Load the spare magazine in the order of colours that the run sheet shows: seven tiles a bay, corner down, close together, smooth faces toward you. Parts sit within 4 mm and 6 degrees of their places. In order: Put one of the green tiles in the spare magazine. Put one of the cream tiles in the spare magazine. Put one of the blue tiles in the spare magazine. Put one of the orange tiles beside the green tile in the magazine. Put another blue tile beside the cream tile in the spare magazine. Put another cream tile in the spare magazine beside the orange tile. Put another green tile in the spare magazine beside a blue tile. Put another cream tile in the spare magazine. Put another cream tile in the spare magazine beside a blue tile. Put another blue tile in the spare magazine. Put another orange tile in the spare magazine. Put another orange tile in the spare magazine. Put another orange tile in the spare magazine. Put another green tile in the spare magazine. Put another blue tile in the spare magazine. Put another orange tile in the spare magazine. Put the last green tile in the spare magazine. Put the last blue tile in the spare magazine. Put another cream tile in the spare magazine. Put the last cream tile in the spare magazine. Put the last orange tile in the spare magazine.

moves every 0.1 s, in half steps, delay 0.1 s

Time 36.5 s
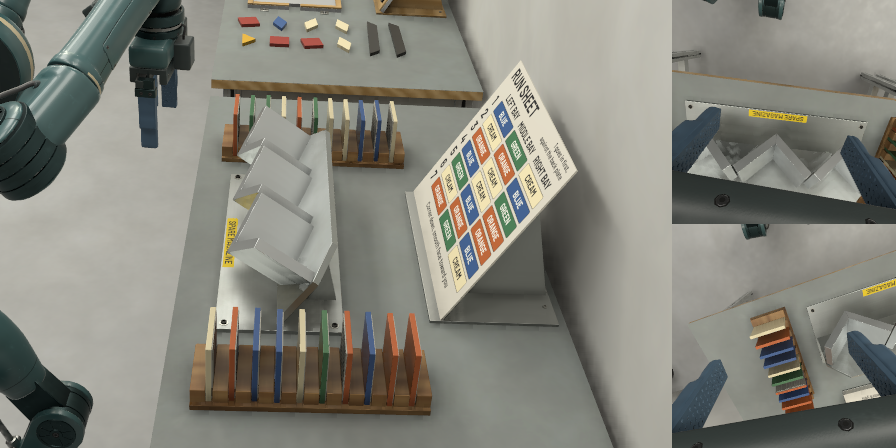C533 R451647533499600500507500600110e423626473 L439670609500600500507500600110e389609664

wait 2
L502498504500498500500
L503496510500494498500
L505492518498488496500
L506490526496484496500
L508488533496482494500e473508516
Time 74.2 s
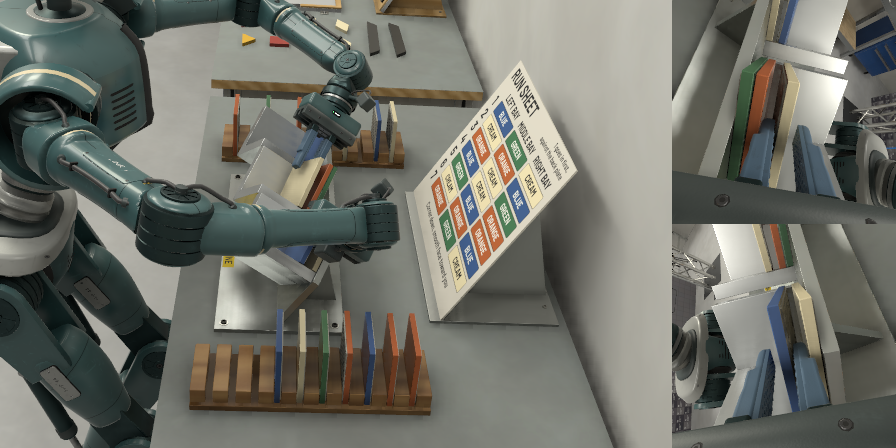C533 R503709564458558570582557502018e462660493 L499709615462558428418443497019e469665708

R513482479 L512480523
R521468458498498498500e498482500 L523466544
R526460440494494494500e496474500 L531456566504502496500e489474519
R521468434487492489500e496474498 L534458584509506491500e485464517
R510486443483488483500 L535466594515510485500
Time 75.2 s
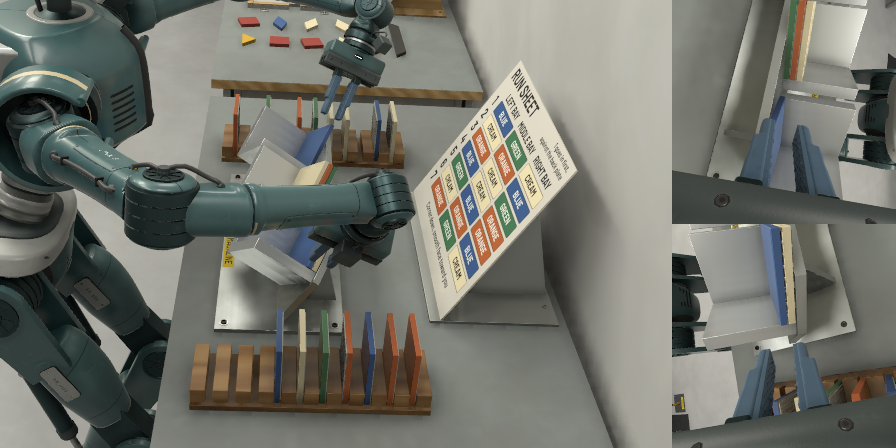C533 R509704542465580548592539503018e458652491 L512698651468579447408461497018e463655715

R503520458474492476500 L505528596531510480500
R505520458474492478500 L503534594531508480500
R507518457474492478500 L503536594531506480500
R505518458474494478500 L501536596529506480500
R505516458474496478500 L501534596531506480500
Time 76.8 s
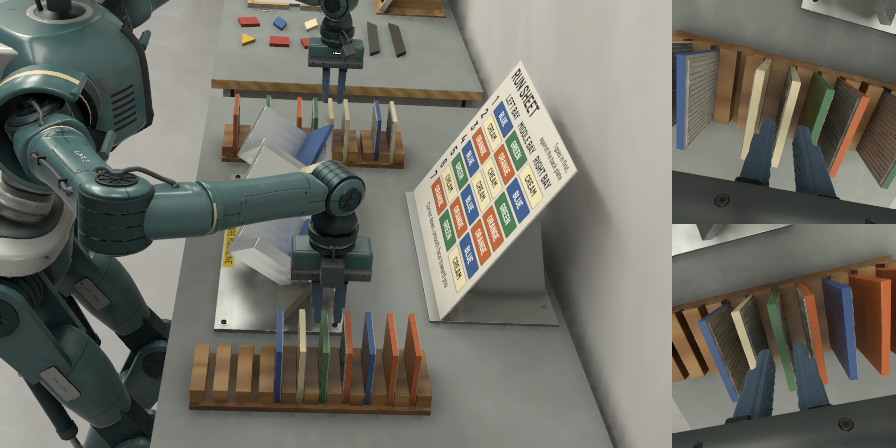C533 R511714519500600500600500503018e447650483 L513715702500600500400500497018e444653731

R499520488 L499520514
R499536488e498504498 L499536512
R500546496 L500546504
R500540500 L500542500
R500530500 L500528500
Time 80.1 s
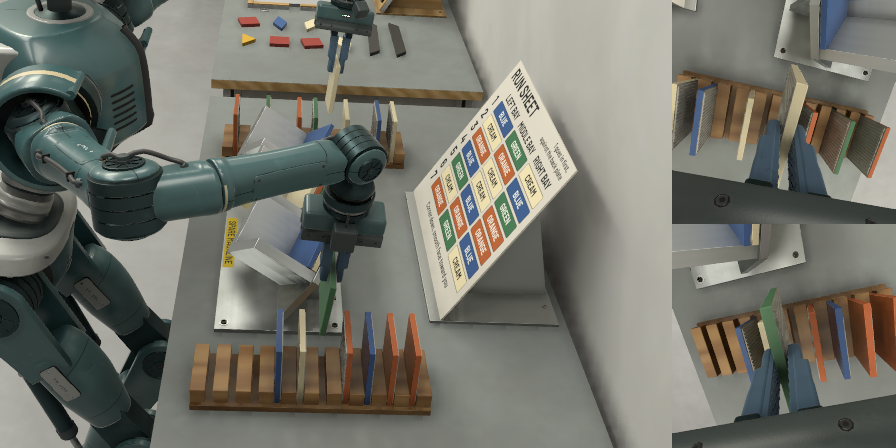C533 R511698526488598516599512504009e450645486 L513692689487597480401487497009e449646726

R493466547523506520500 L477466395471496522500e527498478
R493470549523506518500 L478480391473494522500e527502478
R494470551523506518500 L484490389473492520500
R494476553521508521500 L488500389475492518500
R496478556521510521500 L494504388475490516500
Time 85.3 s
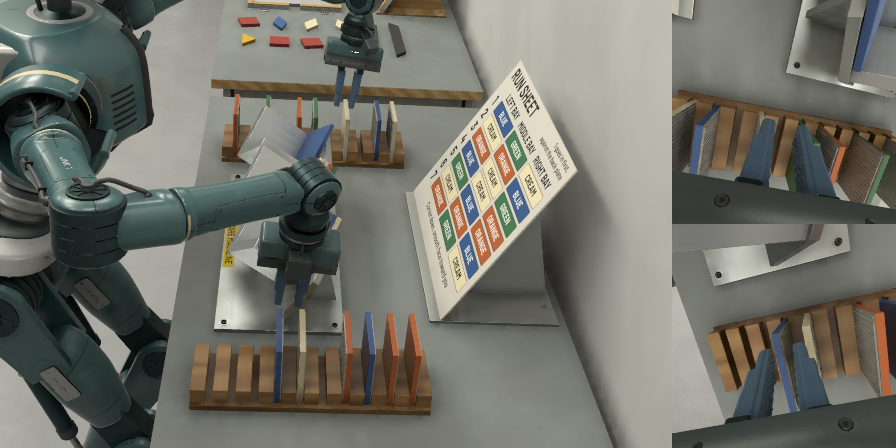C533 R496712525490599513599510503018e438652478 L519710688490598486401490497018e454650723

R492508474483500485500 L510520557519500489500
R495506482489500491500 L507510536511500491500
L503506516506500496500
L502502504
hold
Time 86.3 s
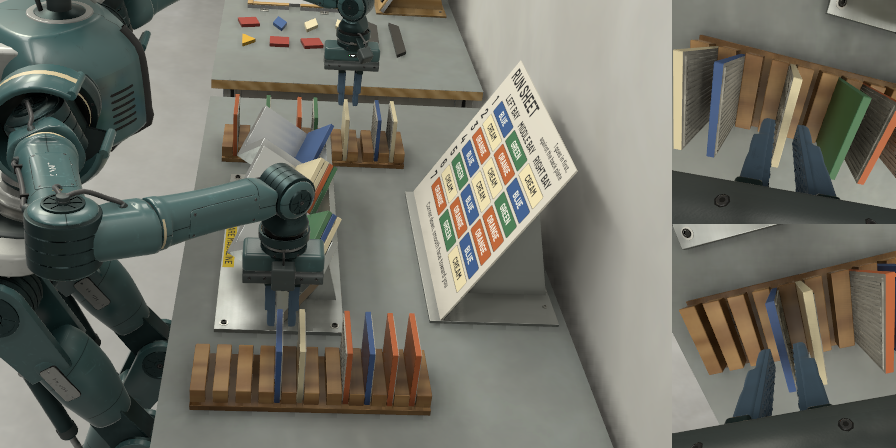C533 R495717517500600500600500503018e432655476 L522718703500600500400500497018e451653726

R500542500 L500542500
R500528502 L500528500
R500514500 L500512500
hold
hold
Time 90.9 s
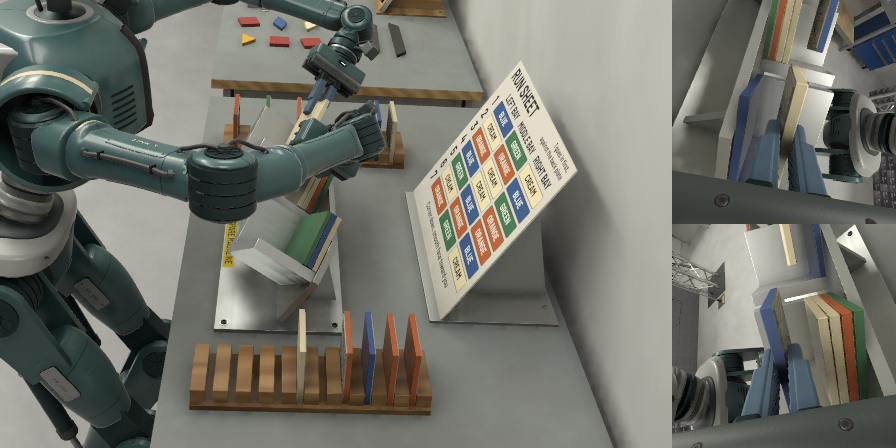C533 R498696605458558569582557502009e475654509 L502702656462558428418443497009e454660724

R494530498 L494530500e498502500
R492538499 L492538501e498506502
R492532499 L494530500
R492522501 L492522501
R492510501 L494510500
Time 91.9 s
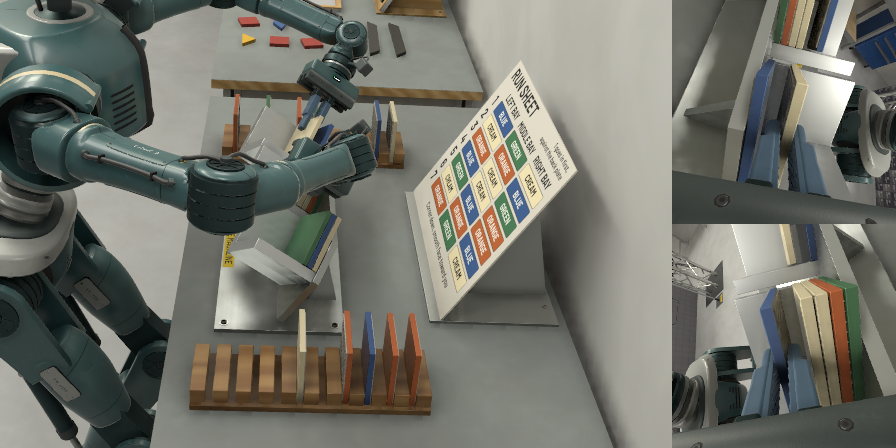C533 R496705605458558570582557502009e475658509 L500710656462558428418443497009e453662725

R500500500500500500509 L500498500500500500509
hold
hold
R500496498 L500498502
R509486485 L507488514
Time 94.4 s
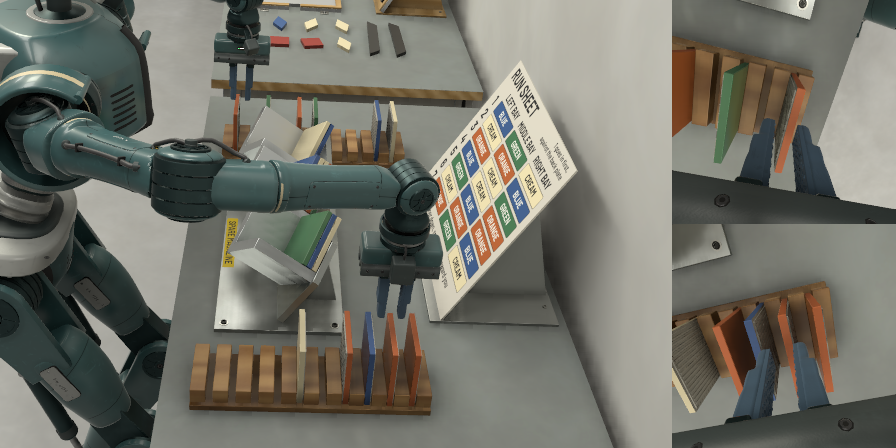C533 R535713521498600502600502503018e465647498 L465715699499600498400499496018e404663742

hold
hold
hold
R500506496 L498508506
R501516490 L499518512
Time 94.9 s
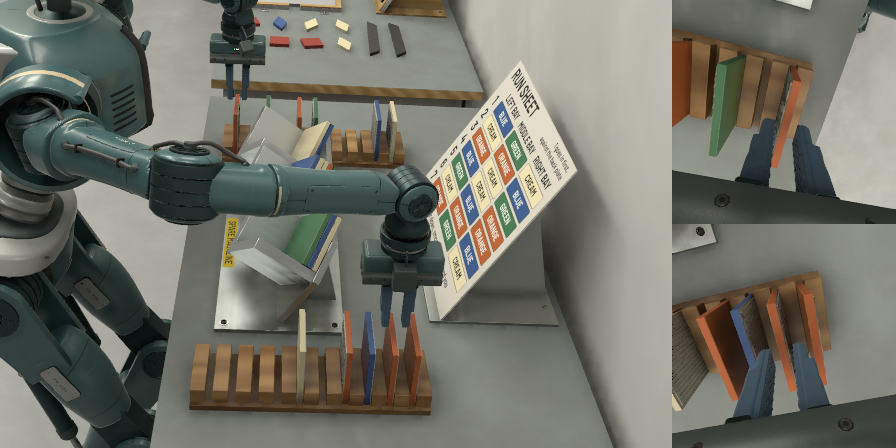C533 R536714519500600501600500503018e465648498 L464715700500600500400500497018e401663741

R499534490 L501534510
R500544496 L500546504
R500542500 L500542500
R500528500 L500528500
R500514500 L500514500
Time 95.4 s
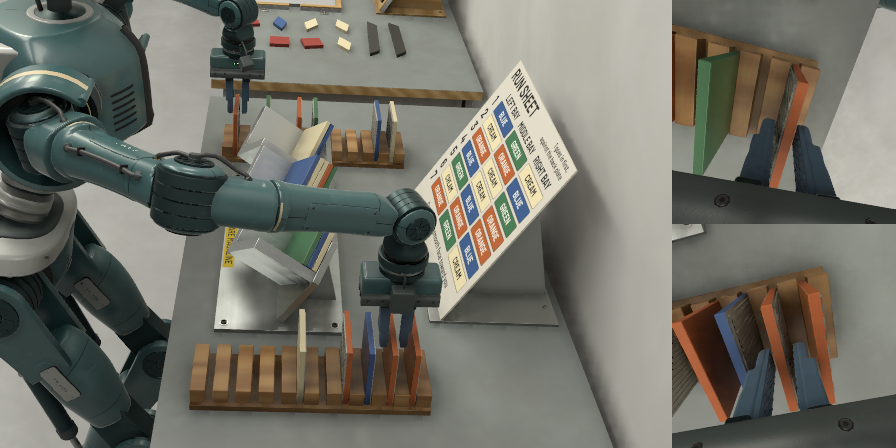C533 R536724518500600500600500503018e466652497 L464725701500600500400500497018e400663741

hold
hold
hold
R500498502500500500482 L500498500500500500482
hold
R500500500 L500500500
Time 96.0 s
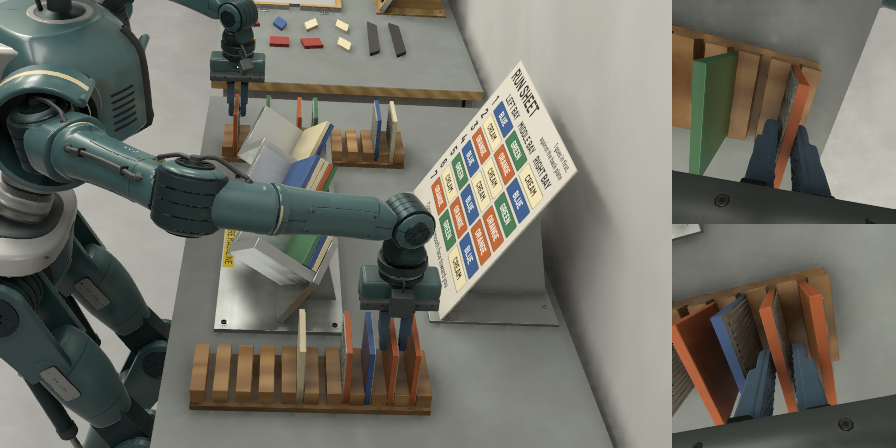C533 R536724518500600500600500503009e466652498 L464725701500600500400500497010e400663741

hold
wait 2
R500494500 L500494500
R500482500 L500482500
R502468500 L500470500
R502458500 L500460500
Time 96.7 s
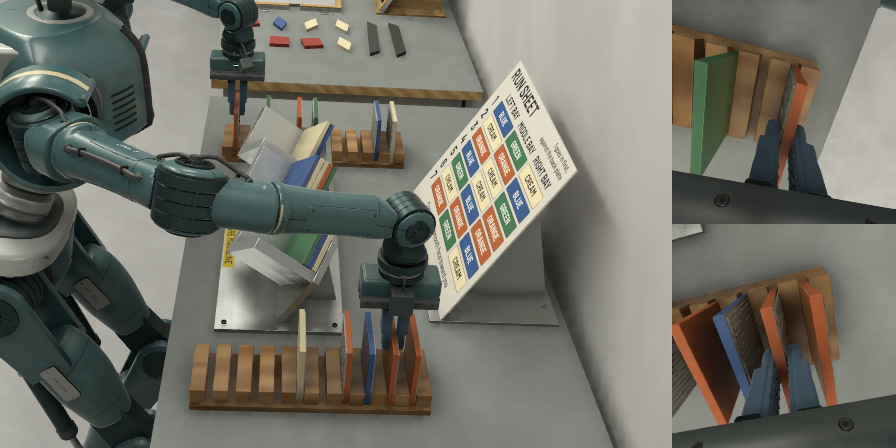C533 R536723518500600500600500503009e466652497 L464724701500600500400500497010e400663741

R502444500 L500444500
R502420500 L500422500
R498428500 L500428500
R498460500 L500460500
R500490500
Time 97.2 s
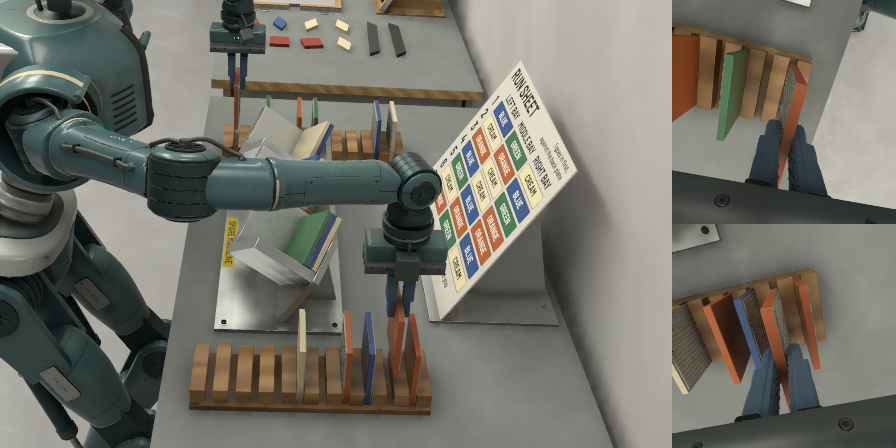C533 R536707518500600501600500503009e464646497 L464707702500600500400500496010e401663741

hold
hold
R497482516504500504500e505486510 L505494486494500504500
R493464537509500507500 L510486471489500509500
R486442561515500513500 L517478459481498515500
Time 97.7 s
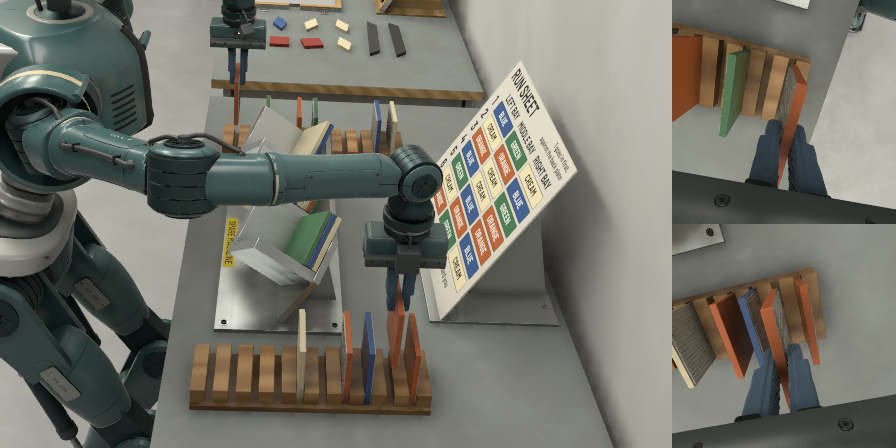C533 R536705519499600502600501503009e464645498 L464707700499600498400499496010e402662741

R473430576521500519500 L520474448475496520500
R460426585526502522500 L524472440473496520500
R446434588526504524500 L524470438473496520500e558478492
R438440587526506526500 L524470440473494520500e553476490
R434442587526506528500 L524470442475492520500
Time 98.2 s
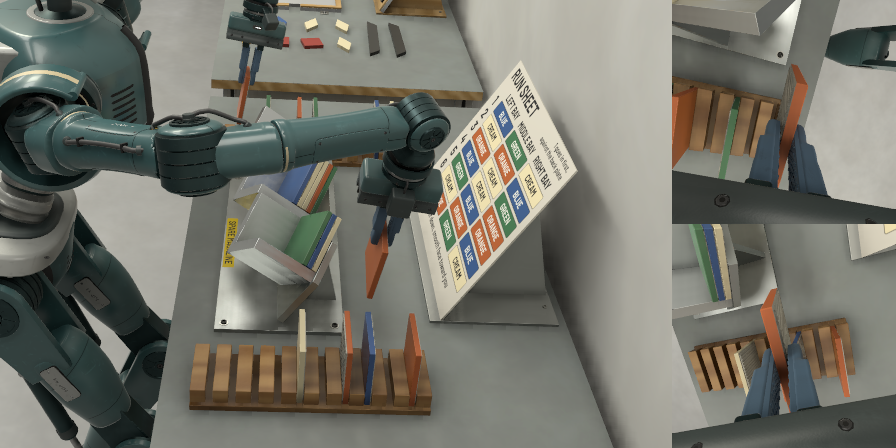C533 R526687541481595523598519504009e466639502 L470700685481595475402479496010e420656740

R436448591526508528500 L526470442475492522500
R439458599526510528500e502494506 L528470440473490522500
R447480606526512524500 L528470440475488520500
R456500611526512522500 L528470440475488520500
R464516613525512518500 L532472442475488522500
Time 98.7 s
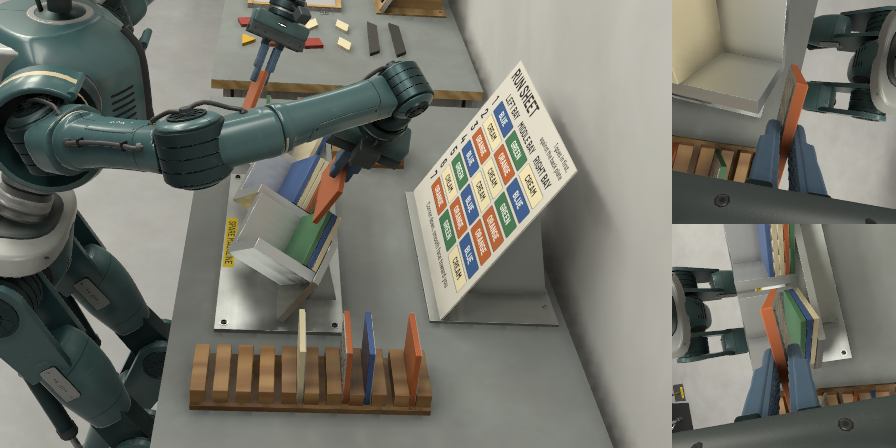C533 R512677564464583543592538503009e467639503 L476693671468583455408461494010e431654737

R470526612523512516500 L538480443475488522500
R470536608523512514500e519526515 L551496448475488518500
R467546603521512515500 L563516457475488514500
R464554589517510513500 L568536473481490509500
R463556575513508513500 L565548487486494503500e540516475
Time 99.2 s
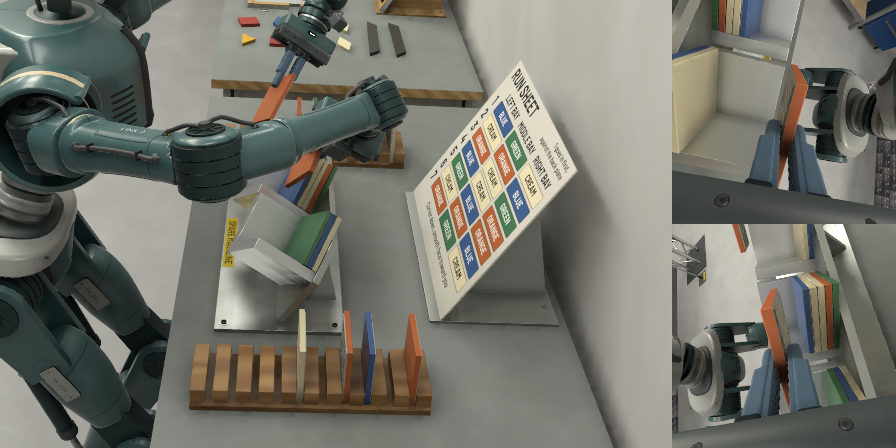C533 R502686594458565563585552503009e472648507 L490691656460563433418443495010e447656729

R466548555511508511500 L550544497490496499500
R472536536509506507500 L534534502494498498500
R485520519 L518518501
R496508506 L506506502498500500500
L500500500
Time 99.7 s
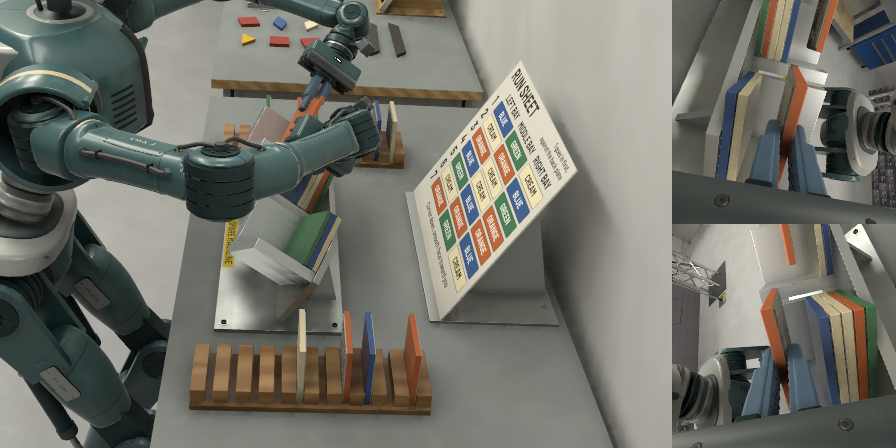C533 R496695605457558569582557503009e474653508 L500700656462558428418443497009e453659725

hold
hold
hold
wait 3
R496514500 L496512500
R494528498 L494528500
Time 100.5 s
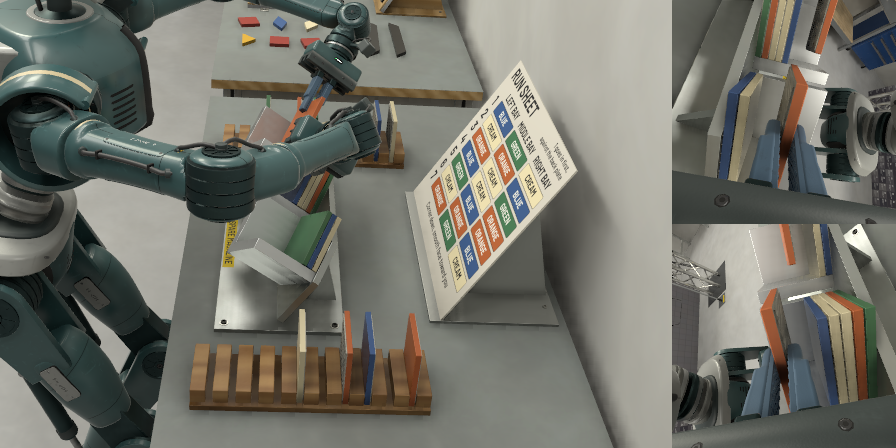C533 R496695605457558569582557503009e474653509 L500700655462558428418443497009e453659725

R492536499 L492536501
R492532501 L492532501
R492522501 L492524501
R494512498 L494512500
R496504498 L496504500
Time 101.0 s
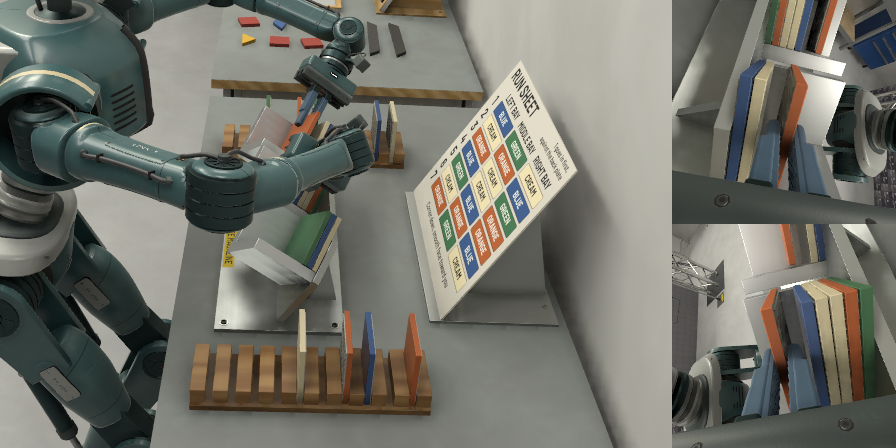C533 R494703605457558569582557503009e474657508 L498708655462558428418443497009e452662726

R498500500
hold
hold
R498500500500500500514 L500498500500500500515
R498500500500500500509 L500498500500500500509
hold
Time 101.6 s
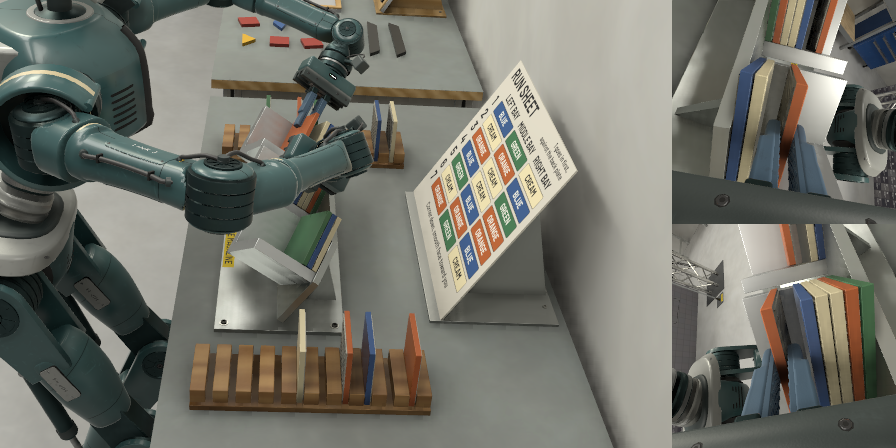C533 R494703605457558569582557502013e474657508 L498708656462558428418443497016e452662726

hold
R505492492 L503494508
R514480477 L512482521
R529468456e487482483 L517470541502502498500
R542460435496498498500 L516466561508504493500
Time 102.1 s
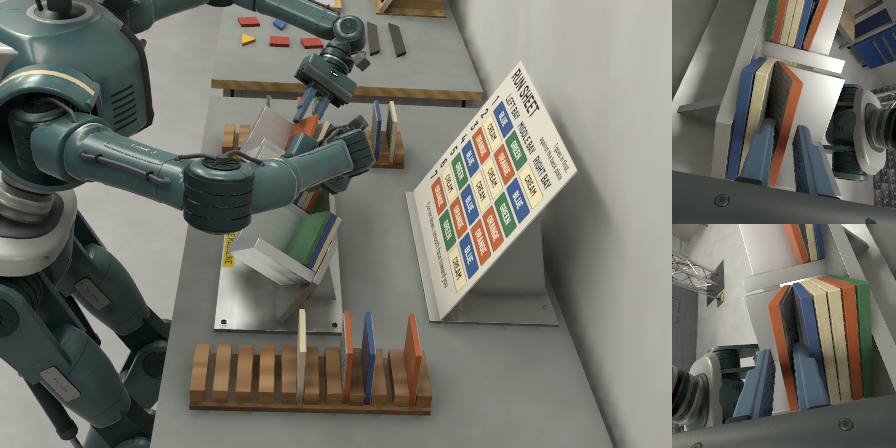C533 R496701602457558569582557503018e473655506 L499706659462558428418443497019e452661726

R555462420491494493500 L505476568513508489500
R562476415485490485500 L488496559519512483500
R568492411479488481500 L477512548523514480500
R568502411477486480500 L471518544527512480500e465480520
R566512409474486478500 L471520542527512480500
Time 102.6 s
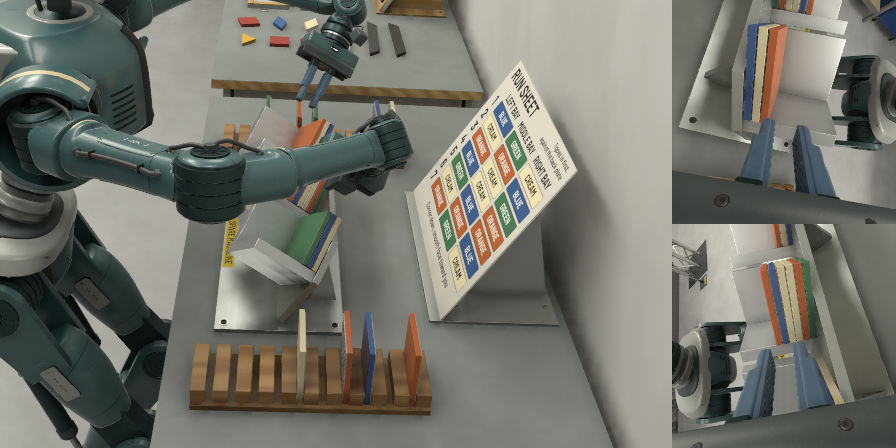C533 R509694583459568561587550502018e472651505 L498703672464571439412453497018e447658729

R562520405472488476500e503478512 L471520542527510480500
R557528404472490476500 L473520542527510480500
R553534404472490476500 L473518542527508480500
R549538404470490476500 L473518542527508480500
R549538402470490474500 L473518542529506480500
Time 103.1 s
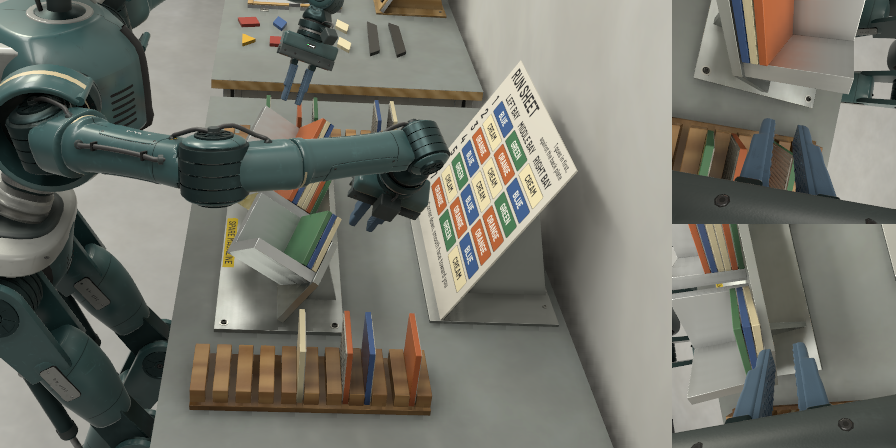C533 R526701556471588537595530502018e472647507 L490709685476590464404473497018e434656736

R549538404470492474500 L473516542529506480500
R549538404470494476500 L473516544529506480500
R548536406472496476500 L475516542527504482500
R546532413474496478500e496498496 L475514538527502482500
R539528425477498482500 L478512532523500484500
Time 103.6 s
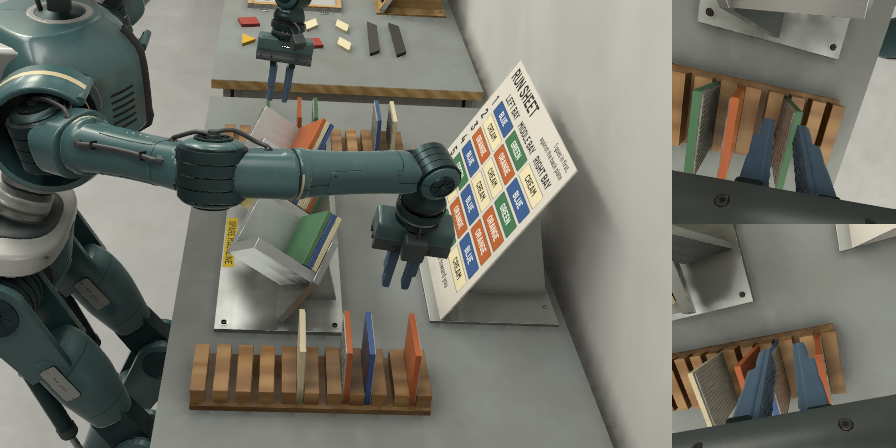C533 R538710531491599512600509503018e471648506 L483713696492599489400492497018e421658740

R532520442481498485500 L484510527517500489500
R519514463489500489500 L491506519512500493500
R509506483
R502502496498500498500
R500500502
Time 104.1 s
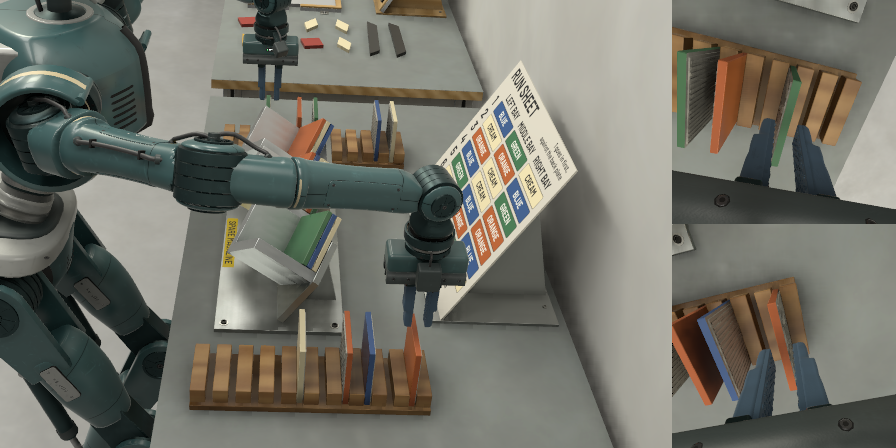C533 R544714520500600501600500503018e471648505 L480715701501600500400501497018e416659741

hold
hold
R500508494 L498510506
R501518490 L499520512
R501534492 L499536510
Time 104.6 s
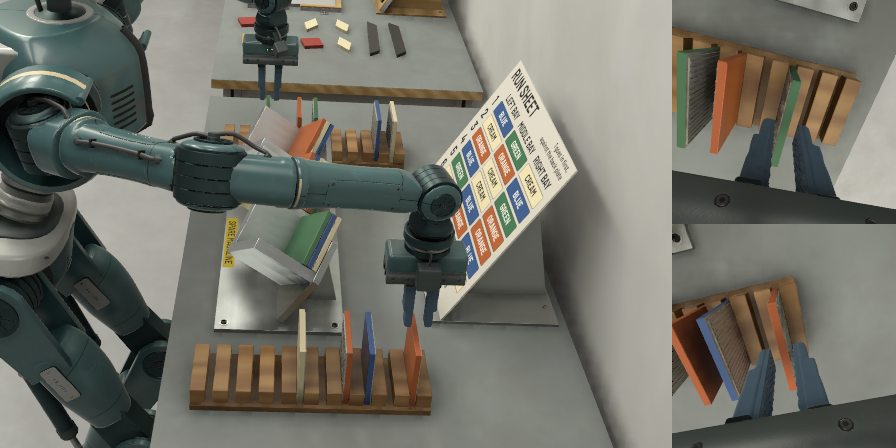C533 R544714520500600500600500503018e471649505 L480715701500600500400500497018e416660741

R500546498 L500548504
R500542500 L500542500
R500528500 L500528500
R500512500 L500514500
R500504500
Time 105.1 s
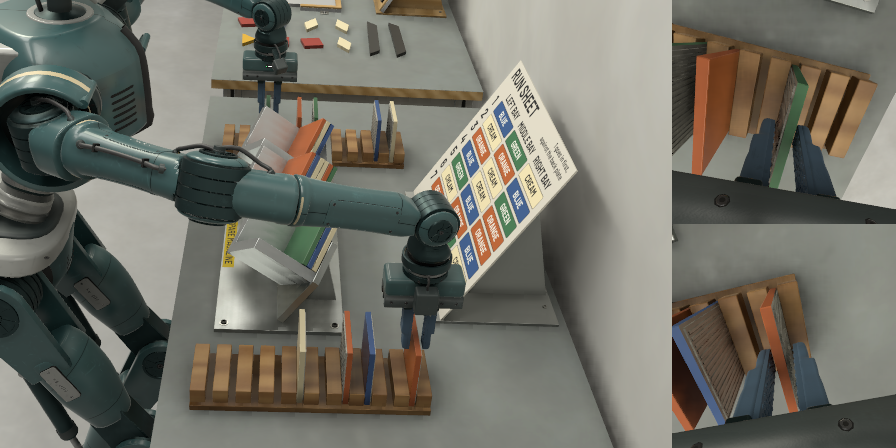C533 R544724518500600500600500503018e472653505 L480725702500600500400500497018e416661741

hold
hold
R500500500500500500482 L500498500500500500482
hold
hold
hold
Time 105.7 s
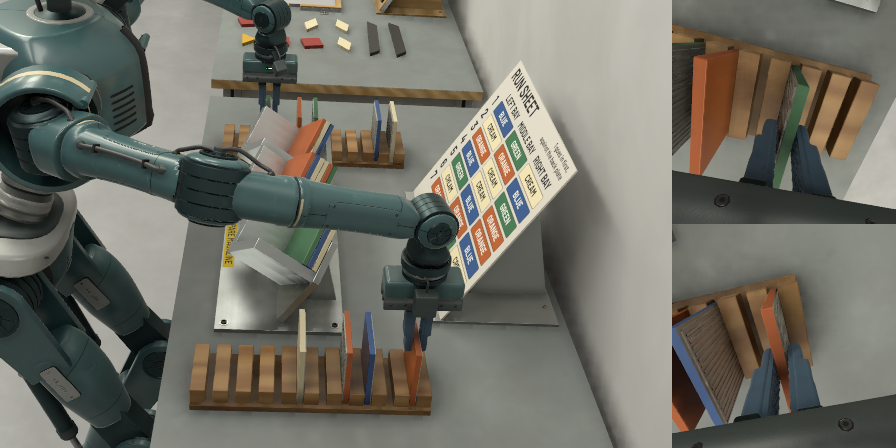C533 R544724519500600500600500503009e472653505 L480725702500600500400500497010e416661741

hold
hold
R500492500 L500494500
R500482500 L500484500
R500468500 L500470500
R502458500 L500458500
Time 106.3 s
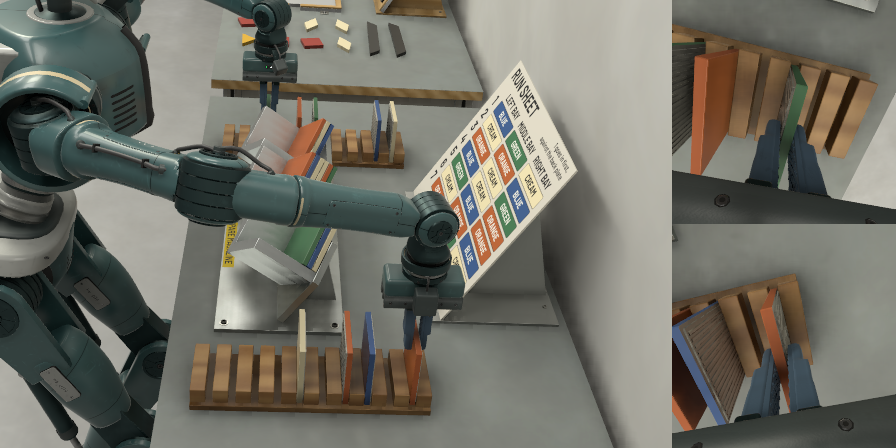C533 R544723518500600500600500503009e472653505 L480724702500600500400500497009e416661741

R502442500 L500442500
R502422500 L500422500
R498426500 L500428498
R498460498 L500460498
R500490500 L500490500
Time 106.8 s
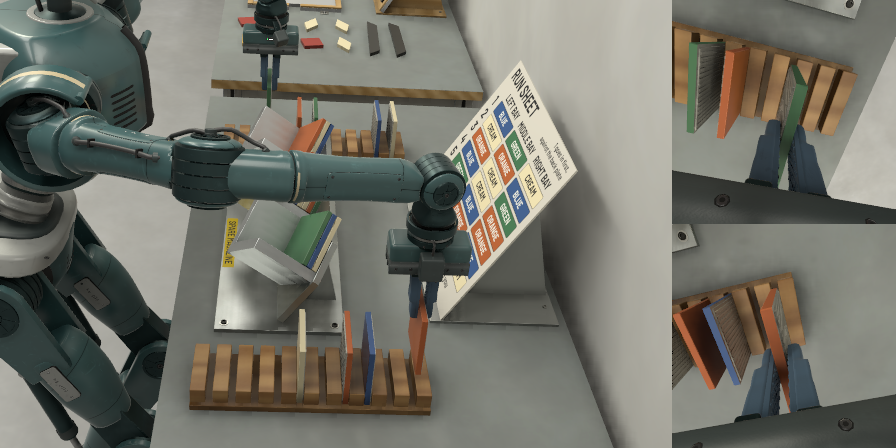C533 R544706519500600500600500503009e470646505 L480707702500600500400500497009e416659741

hold
hold
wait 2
L500500500
hold
hold
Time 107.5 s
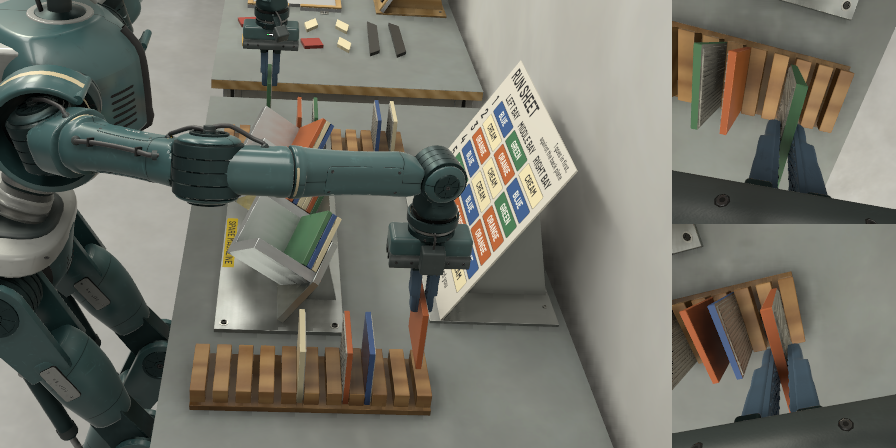C533 R544706519500600500600500503009e470646505 L480707702500600500400500497009e416659741

hold
R491488509504500504500 L509482487494500502500
R481474519511500509500 L518462473488500507500e530478494
R470458532517500515500 L531438454483498511500
R461450539521500519500 L538426441479496514500
R455450543523502520500 L537424425475496516500
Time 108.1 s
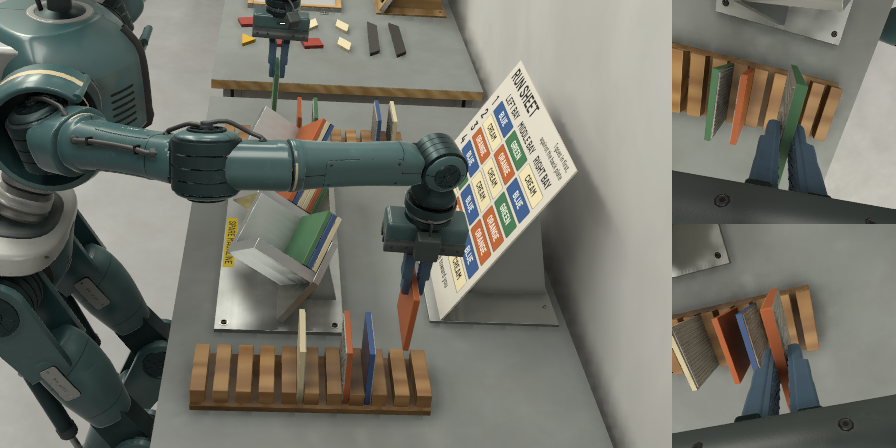C533 R538699525491599511600509504009e470644505 L486696694493599489400492495009e426653738

R451454544526502522500 L532428416473496518500
R449460544526504522500 L525440404473496518500
R447466542523506520500e487494485 L517452397473494520500e560472468
R447472542523506520500e485496483 L508464391473492520500e554478466
R445474542524506522500 L502472388473492522500e552488466
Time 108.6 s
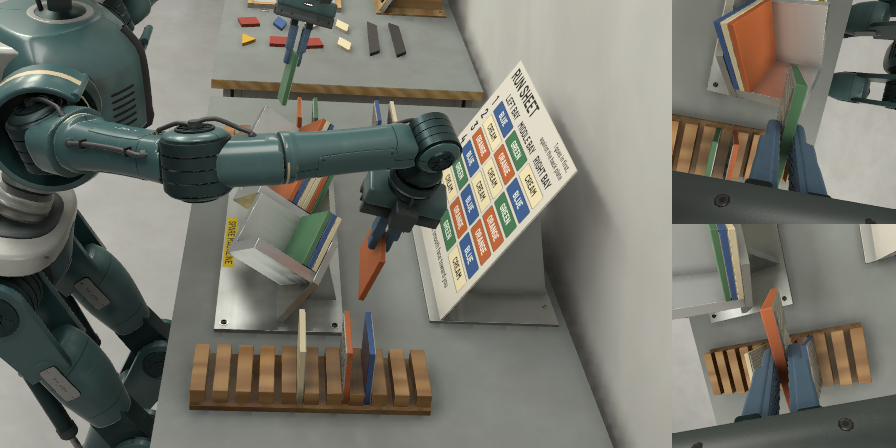C533 R525689536474591533596527504009e467642501 L492682668477591465404473494009e444646730

R445476542524508522500 L496484386474492524500e548498469
R445476542524510522500 L492492384474490524500e544504471
R447484546524510522500 L488498385474488524500e538508473
R451494552523510520500 L488504385473488522500
R454514559523512520500 L496518388475488520500
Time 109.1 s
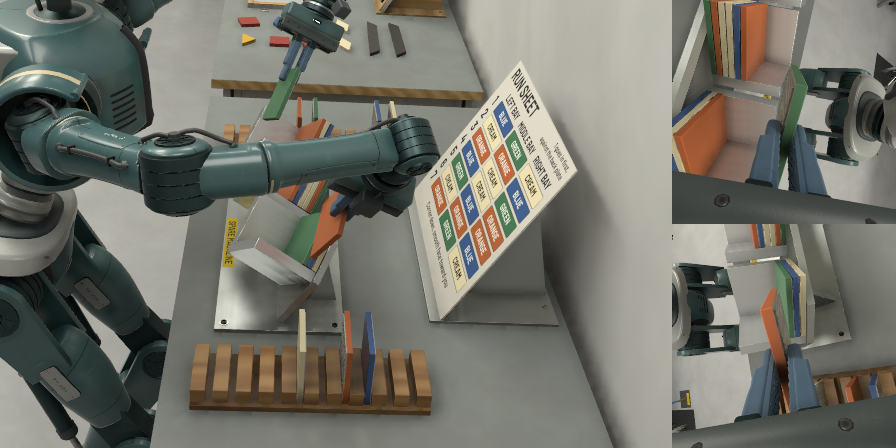C533 R511684548461575553590544504009e462645495 L490680638463573443412452495009e456647721

R458532563521514521500 L505532393477488518500
R464546559519514519500 L512548411479490514500
R470550552515512515500 L517558431482492507500
R477544540511508511500 L517556453488494501500
R484532529509506507500 L512546469492496499500
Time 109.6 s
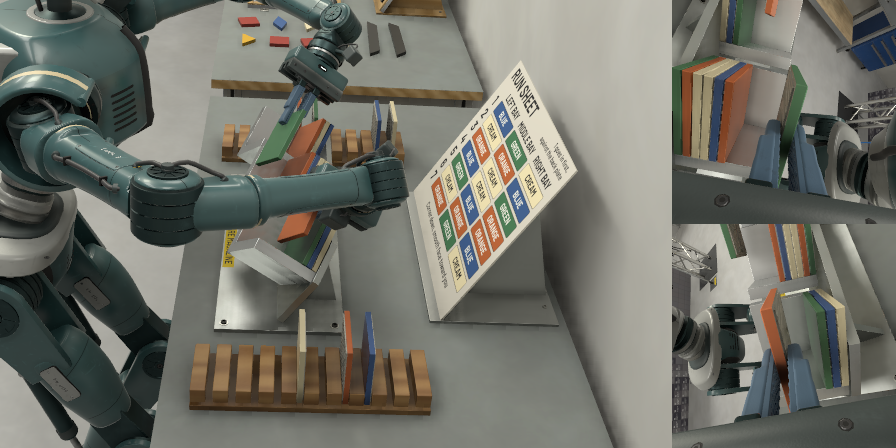C533 R503694561457561567583555503009e460652492 L492690617461560430418442497009e464655714

R491518515 L507526485
R496506506502502502500
hold
hold
R498514498 L498514500
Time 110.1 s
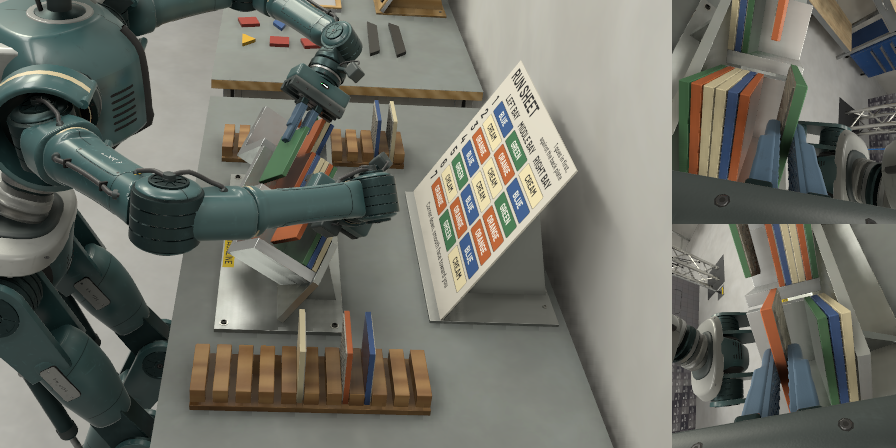C533 R501697564457558569582558502009e460655491 L493695614462558428418443497009e466659712

R494530498e500504498 L494530500e498506498
R492536499 L492536501
R490532501 L492532501
R492522501 L494522500
R494512500 L494512500
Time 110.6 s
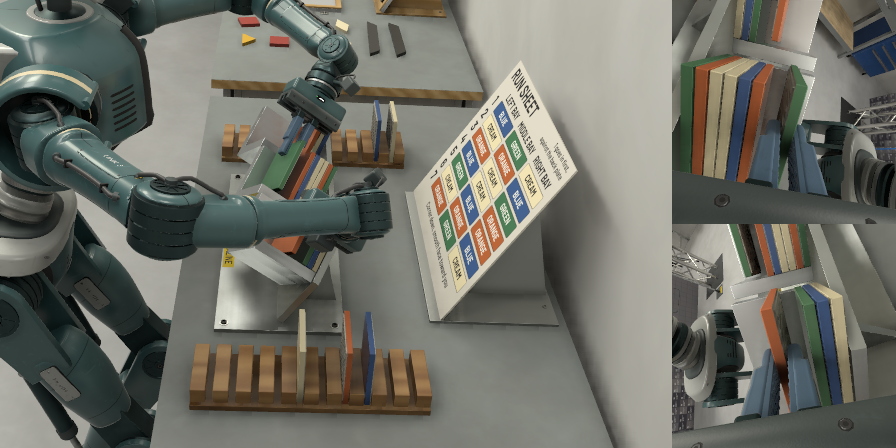C533 R500705564457558570582558502009e459657491 L491703614462558428418443497009e466661713

hold
hold
hold
R500500498500500500515 L500500500500500502515
R500500500500500500509 L500500500500500502509
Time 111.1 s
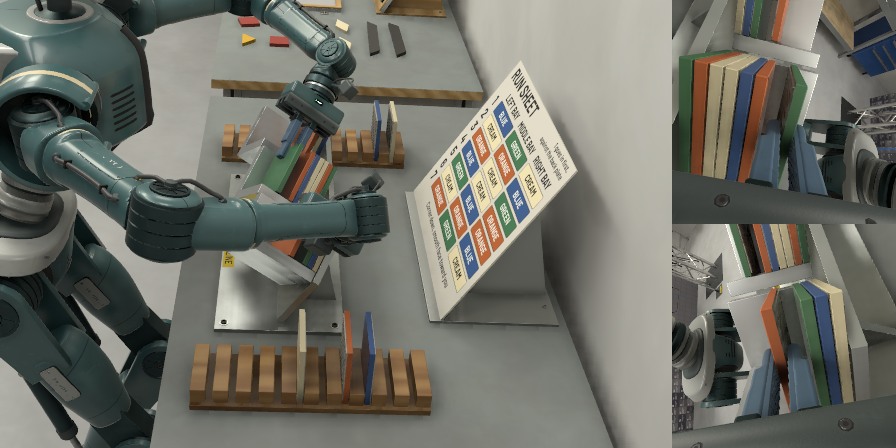C533 R499706564457558569582558502010e459657490 L491703614462558428418443497009e466661713

hold
hold
R500500500
hold
R500498498 L500498504
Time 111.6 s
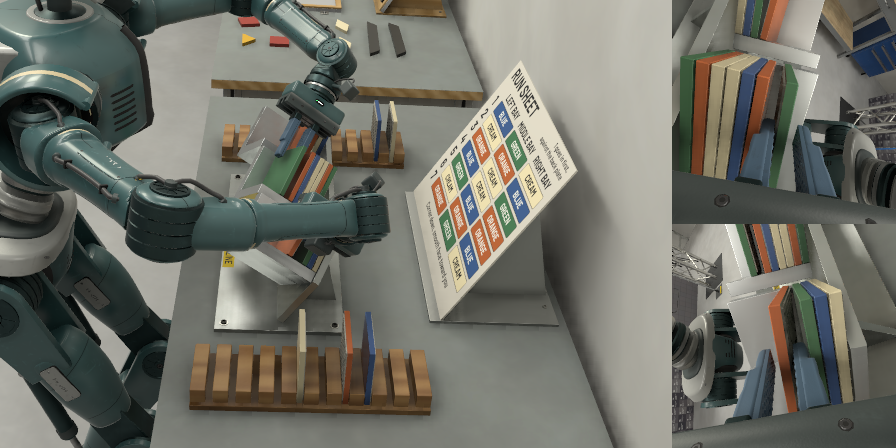C533 R499706564457558569582558502018e459657490 L491703614462558428418442497019e466661713

R507488485 L507486518
R518476469 L516472535500502498500
R531462450494504504500 L528458560497508490500
R538458437485512511500 L538452580497516480500
R534474437467524522500 L539462594493534464500
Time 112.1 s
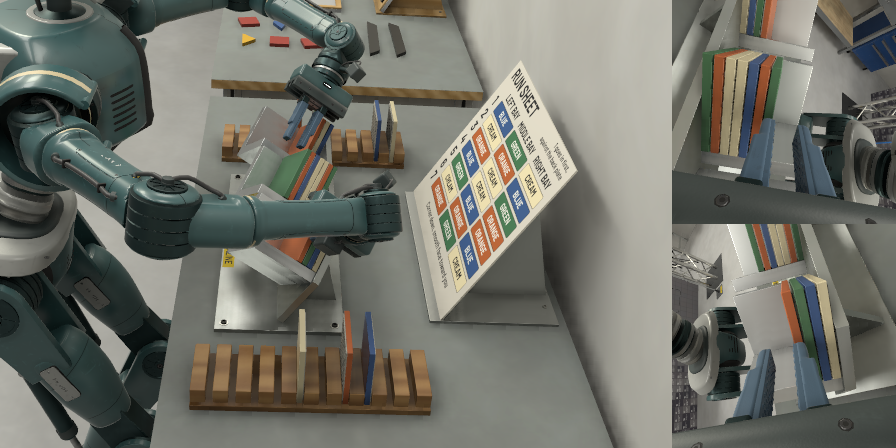C533 R504700556458559569580559499018e459656490 L496697624462559429416446501018e464660715

R524498448454536533500 L533480594490552449500e491488509
R517512457448546536500e507468510 L530496590490562439500
R513516463448550534500 L528504582490566439500
R512516465448552530500 L527510576490568441500
R512518465450554528500 L529516574490570443500
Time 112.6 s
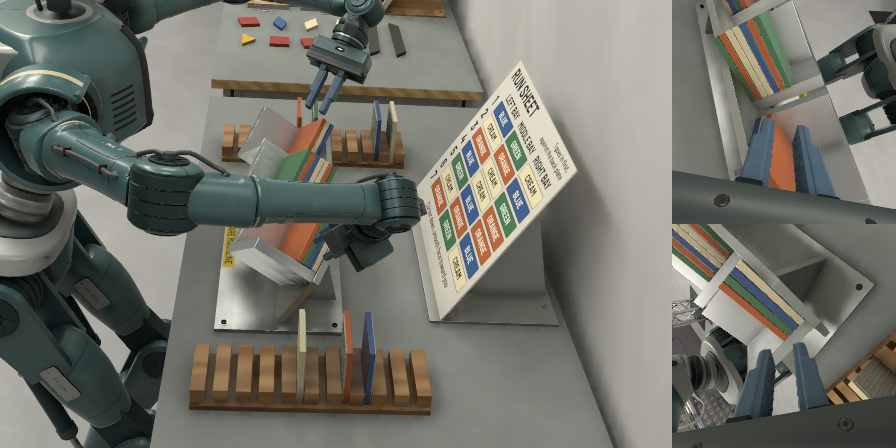C533 R509701543462575554546566441018e459647492 L505694649462573444415497553018e461658718

R512518467452556525500 L533520570490572443500
R512518467453560521500e494486498 L535524568490572445500
R512516469455562519500e492494495 L537526566492574448500
R512516469457564515500e491500493 L537528564495574450500
R512516469459566513500e492494495 L536528562495576452500
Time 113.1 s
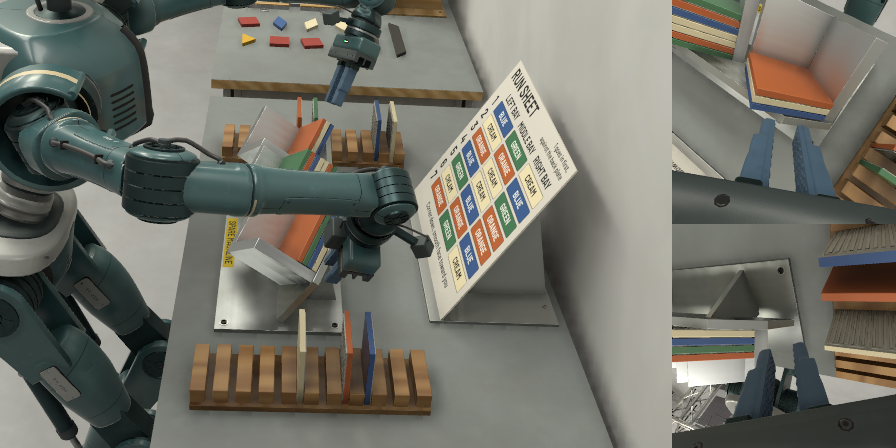C533 R513705534471588538492537408018e458644492 L514699667469586460473533591018e462660717

R512516467461568511500e489502491 L539528565497580454500
R512514467463568509500 L539526565499582456500
R512516469464570507500e489500493 L539526565501580458500
R512514471468572502500e489502491 L539526565503582462500e500496500
R512514469470572498500 L541526567506582466500e500498498
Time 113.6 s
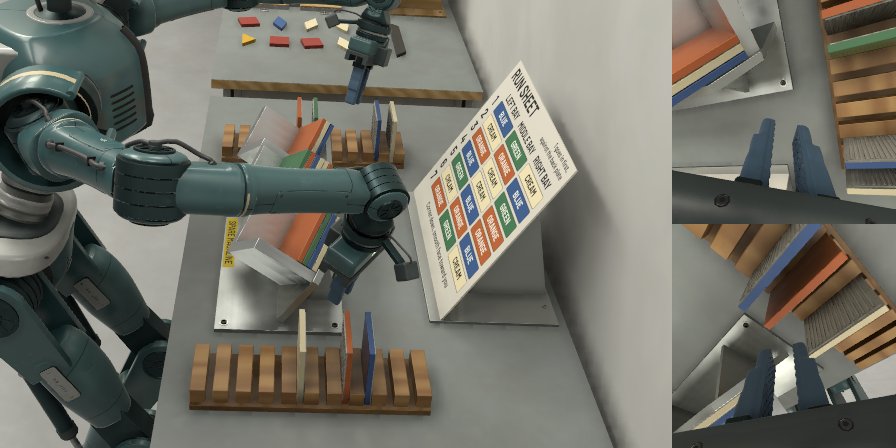C533 R516709526483596521434505425018e455644490 L525707684481596477552529580018e463660716

R512514469472572496500e489504491 L541526567508584467500e502498498
R512514469474574496500e489508491 L541528567510584469500
R510514471477572494500 L539524565512582473500
R510510473481566491500 L536520558515574479500
R509508479485552491500 L529518546513560485500
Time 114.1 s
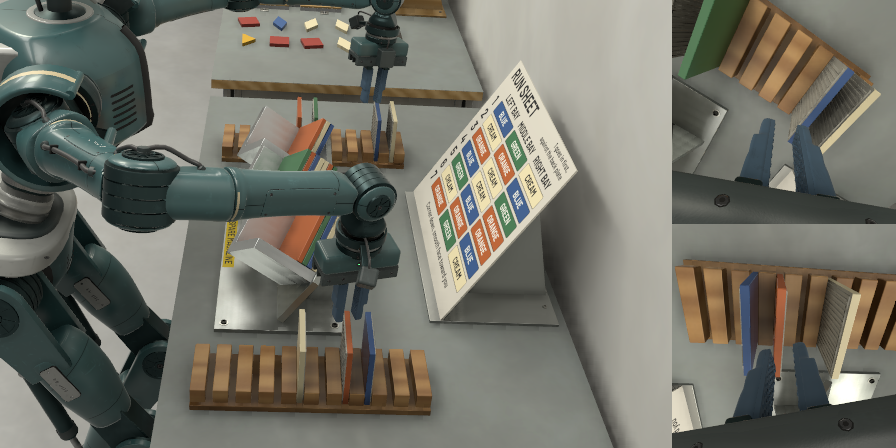C533 R518713518497600505402498479018e452645487 L535713701495600495597506524018e463661716

R507506485489538493500e496510494 L522514535509544489500
R503504492496520496500 L511508519506524494500
hold
R500498500500500500500 L500500500
L500500500500500500500
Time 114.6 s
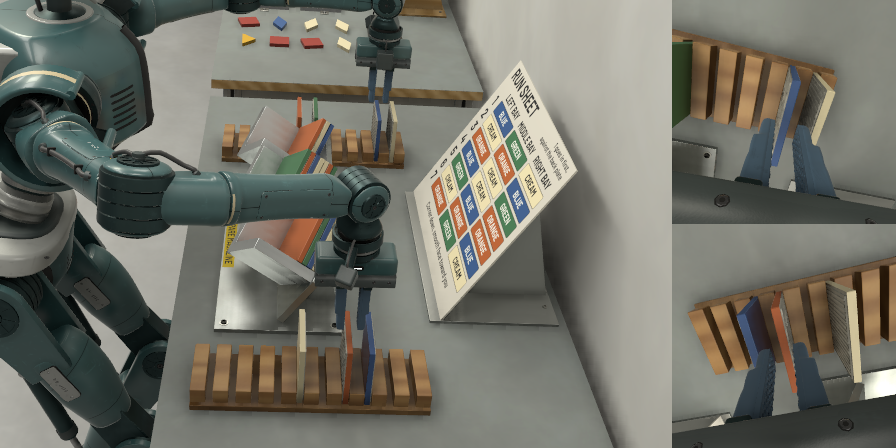C533 R519714516500600500400500497018e452646487 L538715706500600500600500503018e463661715

hold
R500502502 L500502498
R501510508 L501508492
R499522516 L505520488
R499538512 L505536490
